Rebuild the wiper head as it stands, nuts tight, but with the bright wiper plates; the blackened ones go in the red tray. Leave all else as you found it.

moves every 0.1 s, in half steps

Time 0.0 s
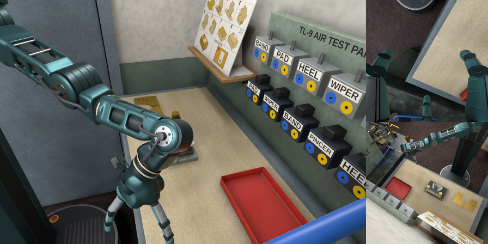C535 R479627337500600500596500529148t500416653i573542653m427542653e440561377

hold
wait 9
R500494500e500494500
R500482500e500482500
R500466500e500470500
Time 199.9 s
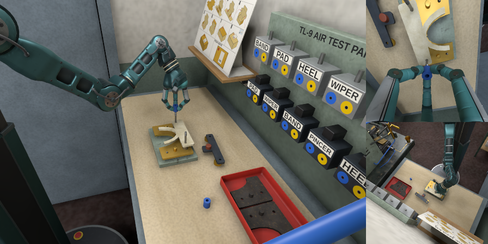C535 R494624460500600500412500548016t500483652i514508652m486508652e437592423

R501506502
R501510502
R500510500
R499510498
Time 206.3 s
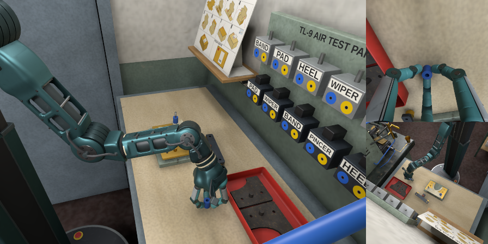C535 R520654369500600500412500548021t500480652i516509652m485509652e439604379

Rt500505500i497498500m503499500
Rt500502499i496498498m503498498
Rt500504497i492495496m508496496
Rt500506497i490495495m510494495
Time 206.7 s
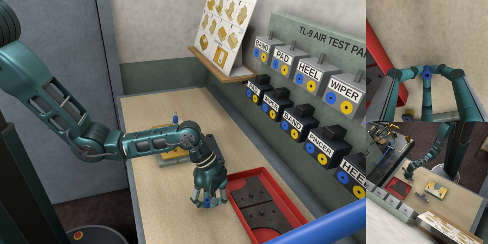C535 R520654369500600500412500548017t500482652i515508652m486508652e439604379

R500490500m508495496
R500472503
R498454513
R492444528
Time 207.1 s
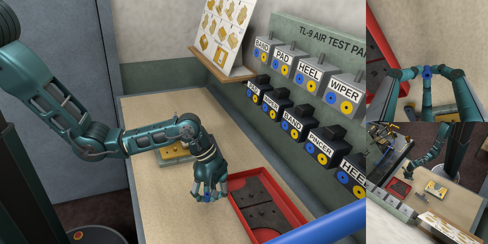C535 R520647371501600500412500548016t500483652i515508652m486508652e440604379

R487446549
R481456567
R478464581
R475464590
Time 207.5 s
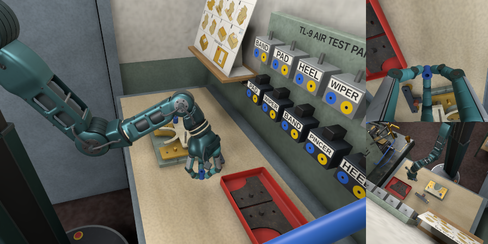C535 R516637386501600500412501548016t500483652i515508652m486508652e439604385

R474460595
R474458595
R475460593
R475462593
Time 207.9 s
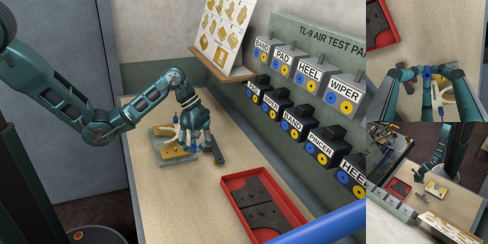C535 R510628407501600500412501548016t500483652i515508652m486508652e439603394

R477462589
R479466579
R483474565
R487484552
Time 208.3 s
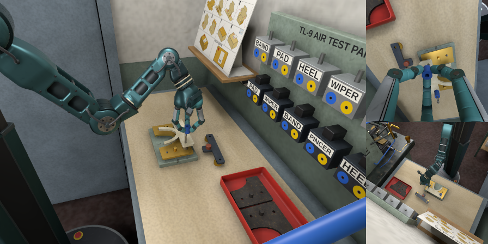C535 R505622423501600500412501548016t500483652i515508652m486508652e441600403

R491498535
R495516518
R498520507
hold
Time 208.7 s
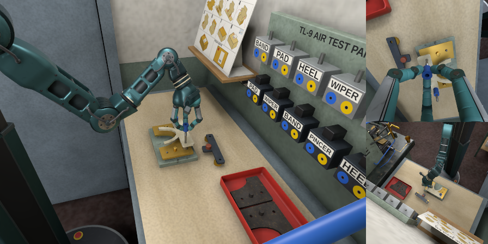C535 R504624427500600500412500548016t500483652i515508652m486508652e440600405

R500502500
hold
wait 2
R500504500
R501508502
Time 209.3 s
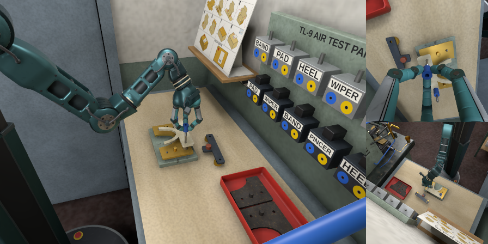C535 R504625427500600500412500548016t500483652i515508652m486508652e440600405

R501510502
R500510500
R499510498
R500508500
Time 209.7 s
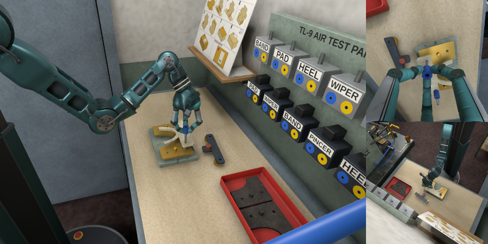C535 R504627427500600500412500548016t500483652i515508652m486508652e439600405

R500504500
hold
R500500500
hold
R500502500
R500518500
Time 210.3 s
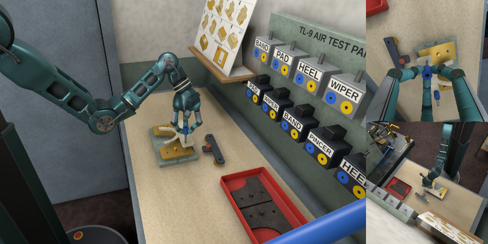C535 R504628427500600500412500548016t500483652i515508652m486508652e439601405

R500534500
R500544500
R500544500i492494495m507495496
R500534500i492494495
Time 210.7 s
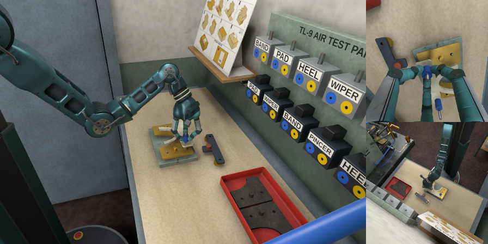C535 R504637427500600500412500547016t500483652i514508652m486508652e436602403

R500522500i492494496m507495497
R499512498i492494496m507495497
Ri492494496m507495496
Ri492494495m507495496
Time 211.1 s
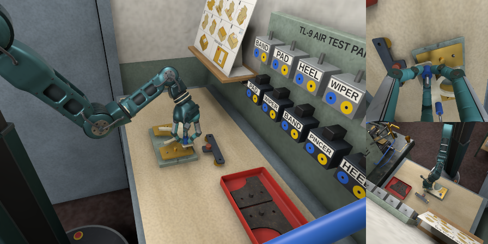C535 R504639427500600500412500548016t500483652i514508651m486508652e435603402

Ri492494496m507495496
Rt500504498i494495497m505496497
R500500500t500501499i498498499m502499499
Rt500499500i501500500m499500500
R500498500t500499500i501501500
R501494502t500498500i502501500m499501500
R501478502t500497500i502501500m498501500
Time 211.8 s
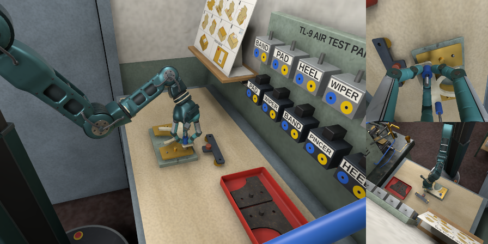C535 R504639427500600500412500548020t500481652i516509652m485509652e435603403

R503458500500498500500t500494500i505503500m494503500
R508440501500494500500t500489500i510506500m489506500
R517434501500488500500t500485501i514508501m485508501
R534464502500478500500t500485501i514508501m486508501
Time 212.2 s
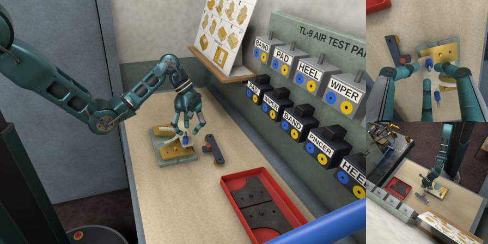C535 R506627427500600500410500543042t500469652i525515652m475514652e440600405

R549504505500468500500m490506500
R553530506500464500500i505503500
R555540505500464500500
R553544506502464499500
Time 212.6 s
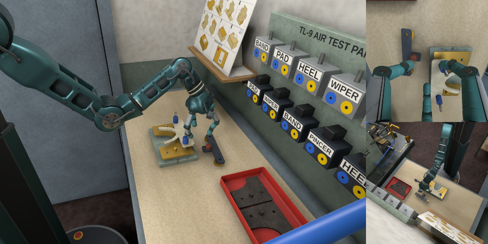C535 R517631429500600500402500519063t500460653i535520653m465520652e445597404

R553544506502464499500
R548542506502466499500
R544536504502470499500
R534528505502478499500
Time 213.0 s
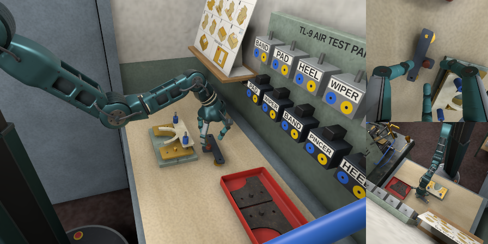C535 R527640430499600500400499494064t500460653i535520653m465520652e451593403

R523518502500486497500
R510508502
R501502502502498499500
hold
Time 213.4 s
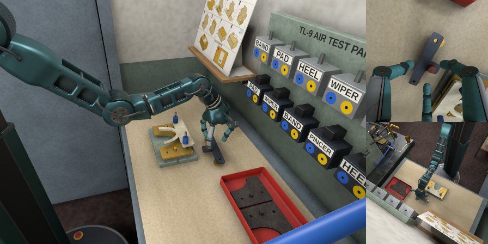C535 R531642431500600500401500487064t500460653i535520653m465520652e453591403

hold
hold
R500514500
R500530500
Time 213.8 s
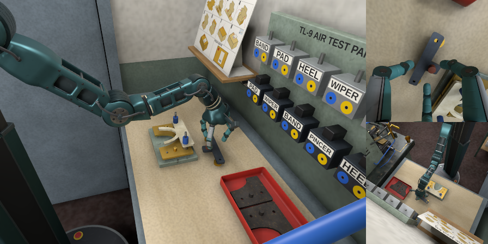C535 R531643431500600501401501487064t500460653i535520653m465520652e452592402

R500540500
R500542500
R500536500500498500500
R500526500
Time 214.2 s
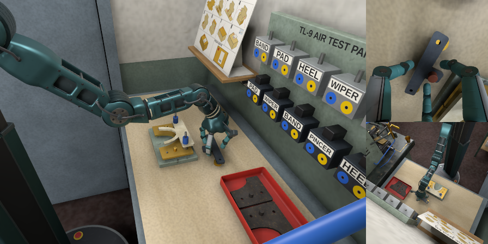C535 R531652431500600500401500486064t500460653i535520653m465520652e452592402

R500512500
hold
hold
Rt500506500i495497500m504497501
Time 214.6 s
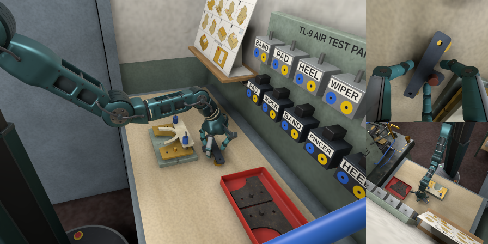C535 R531654431500600500401500486063t500460653i535520653m465520652e452592402

Rt500512500i490494500m509495501
Rt500513500i489494500m510494500
Rt500502499i498499499m502499499
Rt500506497i493496497m508496497
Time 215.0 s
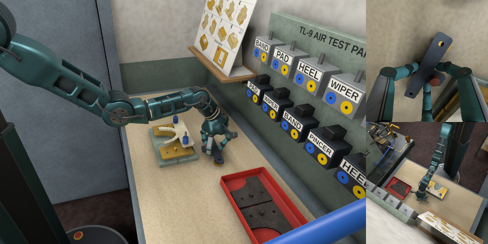C535 R531654431500600500401500486045t500469653i526515652m473516652e452592402

Rt500515493i482489491m519489491
Rt500525489i471483483m530483483
Rt500525488i476486485
R500488500i477487486
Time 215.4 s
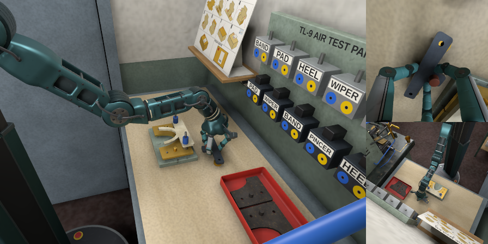C535 R530654431500600500401500486035t500472651i520512650m477513651e452592402

R500470500
R495444504
R485420508
R468412512500496500500
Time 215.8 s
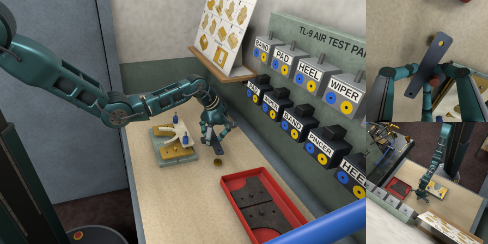C535 R528641432501600501401501486035t500472651i520512650m477513651e451593402

R445416519500494500500
R426432525500492500500i478486487m525484485
R414448532498490501500i478486487m525484485
R411462532500490503500i478486487m525484485
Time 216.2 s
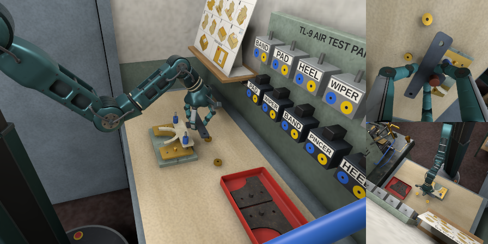C535 R512628437501600500402501479035t500472651i520512650m477513651e444598404

R420470530501492502500i478486487m525483485
R433480524500492500500i478486487m525483485
R449490518498494501500i478486487m525483485
R465502512500496503500i478486487m525483485
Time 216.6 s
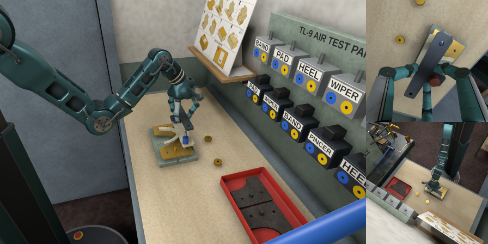C535 R499624442501600500403501474035t500472651i520512650m477513651e436602405

R480516507i479486487m525483485
R491518502i479486487m525483485
R497510500i479486487m524483484
R500500500i479486487m524482484
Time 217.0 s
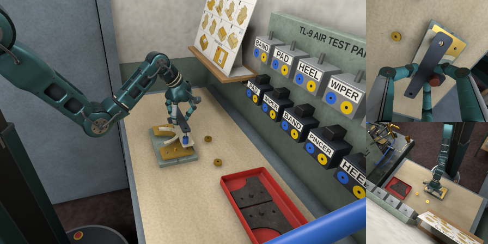C535 R497628442500600501403500474035t500472651i520512650m477513650e433603405

Ri479486487m524482484
Ri479485487m524482485
Ri479485487m524482485
Ri479485487m524482485
Ri479485487m524482485
Ri479485487m524482485
R500500500i479485487m524481485
R500502500i479485487m523481485
R499506498i479485487m523481485
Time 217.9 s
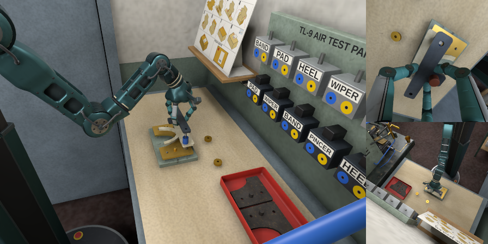C535 R497628443500600501403500474035t500472651i520512650m477513650e433603404

R499508498i480485487m523481485
R500508500i480485487m523481485
R500506500i480485488m523481485
R497504500i480485488m523481485
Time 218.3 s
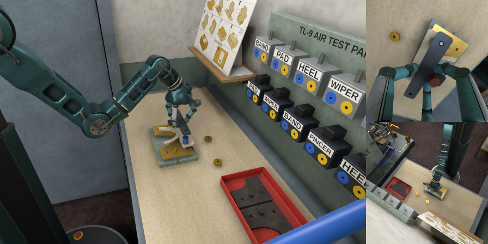C535 R497630443500600501403500474035t500472651i520512650m477513650e433604404

Rt500525488i480485488m523481485
R500498500i480485488m523481485
Ri480485488m523481485
Ri480485488m523481485
R499504498i480485488m523480485
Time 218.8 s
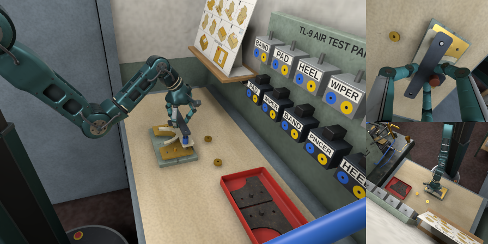C535 R497631443500600501403500474035t500472651i520512650m477513650e432604404

R499518498i480485488m523480485
R499524498t500525487i481485488m523480485
R500520500i481485488m523480485
R500510500i481485488m523480485
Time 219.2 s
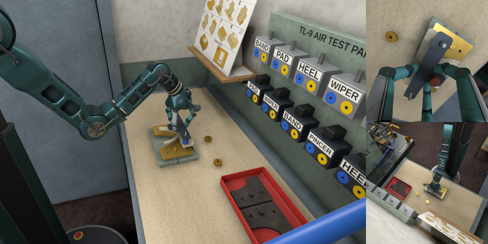C535 R497636443500600501403500474035t500472651i520512650m477513650e431605403

Ri481485488m523480485
Rt500525488i481485488m523480485
Ri481485489m523480485
Ri481485489m522480485
R500500500t500513495i490492495m512489494
Rt500500499i499500500m501500500
R500498500t500499500i501500500m499500500
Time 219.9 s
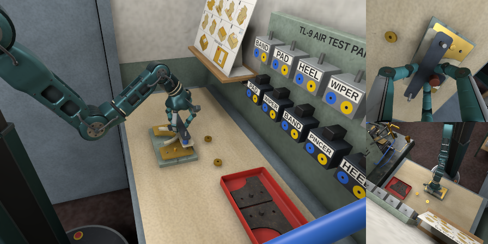C535 R497636442500600501403500474037t500471651i521512650m476514651e431605403

R500496500t500499500i501501500m499501500
R500486500t500499500i501501500m499501500
R500470500
R500456500i501500499
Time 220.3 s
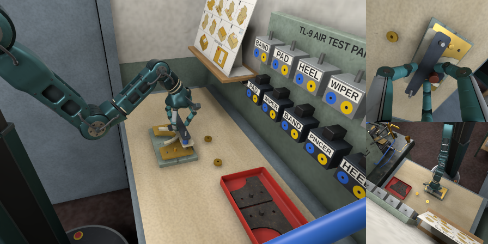C535 R497633443500600501403500474041t500469651i523513650m475515651e432604403

R503452500i504502500m498501500
R513466502t500499501i505503502m497502501
R528486505t500498501i505503502m497502501
R543508507t500498501i504502502
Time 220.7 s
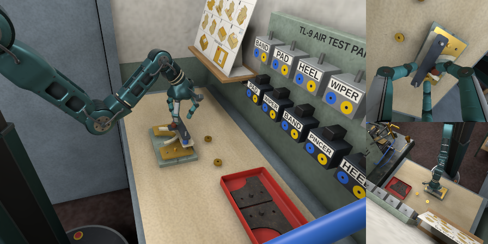C535 R500626443500600501403500474047t500467652i527516652m472516652e436601406

R556524509500498500500m498501501
R569534512
R580540515499498498500t500499500
R578540514
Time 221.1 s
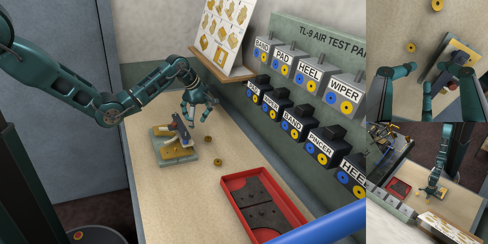C535 R515632446499600500404499473051t500466652i529517653m471517653e445595408

R566536512502498499500
R552530508
R538526507500498497500
R522526504
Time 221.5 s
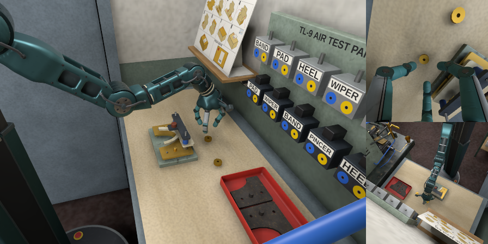C535 R526639448499600500404499471051t500466652i529517653m471517653e453588411

R513528502
R506524500
hold
R500502500
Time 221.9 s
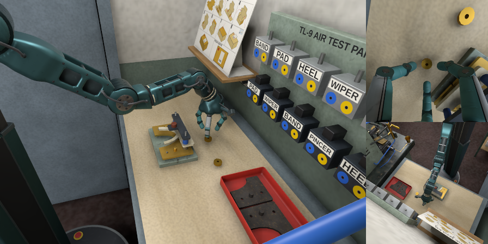C535 R528644449500600500404500471051t500466652i529517653m471517653e454587411

hold
hold
hold
R500514500
